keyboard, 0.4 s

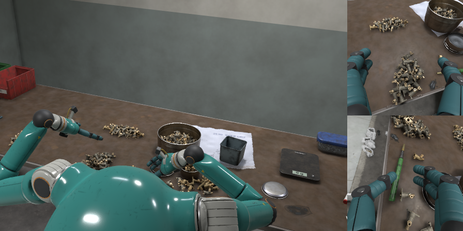R -52 815 1127, -68 61 41, 28 -30 91, 29, tips 0 -24 146, 12 23 147, -12 22 147. L -318 728 1253, 49 57 66, 80 0 -60, 123, tips 0 70 145, 12 -69 147, -12 -70 147. Camera 896, 2 45 89, 100 -5 0

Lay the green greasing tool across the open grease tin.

R> a20 f4 i1 q3 L> x1
